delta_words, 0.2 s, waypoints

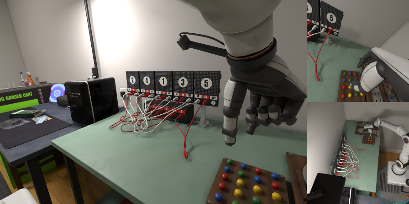R 203 180 321, -4 99 10, 87 -1 50, 37, tips 21 26 176, 21 107 178, 9 62 106, -14 57 94, -30 55 84. Base. Camera 1097, -2 28 96, 100 6 0

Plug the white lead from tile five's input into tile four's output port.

R left 2 up 4 near 2 tipaway 3 tipleft 2 close 1t500500500i500500500m500500500r500500500l501500500 B500500500
